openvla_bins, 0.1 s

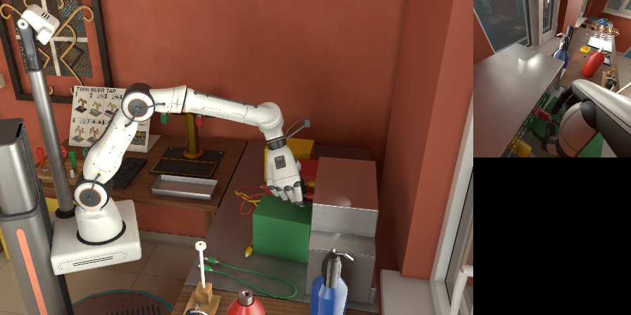R 222 135 1580, 42 70 58, -7 66 -74, 11, tips 24 43 154, 25 90 157, 9 62 102, -14 58 88, -31 56 80. Base. Camera 1072, -2 -88 -48

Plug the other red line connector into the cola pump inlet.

128 128 128 128 128 128 19 128 128 128 128 128 128 128 128 130 128 127 129 129 128 130 128 128 128
